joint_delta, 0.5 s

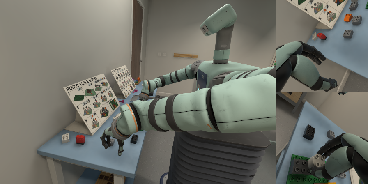R joints 61 33 -61 110 74 -74 38, 414 41 75, 0 0 -100, 41 91 0, 27, tips 13 19 105, 18 58 106, 4 59 105. L joints 81 104 -96 118 96 -30 17, 441 374 134, 1 -1 -100, -91 41 -1, 46, tips 13 -9 104, 18 -68 105, 3 -68 105. Torso joints 257. Base. Camera 291 714 483, 19 -92 -33, -97 -22 5

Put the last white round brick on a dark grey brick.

R497497499498493504499486t500502500i500497499m501498499 L500500500500501500499501t500501500i500500500m500500500 B500500500
